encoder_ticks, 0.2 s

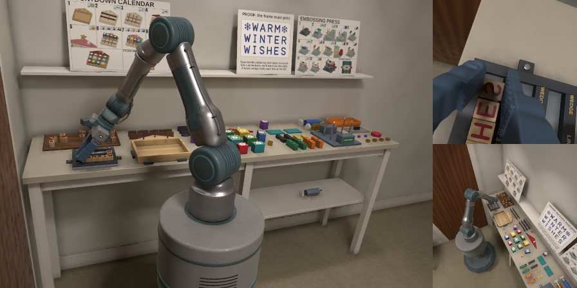R joints -43 24 120 69 33 63, 344 458 41, -10 60 -79, 98 18 2, 23. Torso joints 39. Base. Camera -867 211 609, 90 -21 -38, -19 -98 9
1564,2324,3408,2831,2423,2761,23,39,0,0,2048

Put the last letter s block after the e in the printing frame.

1565,2324,3405,2825,2424,2767,38,39,0,0,2048
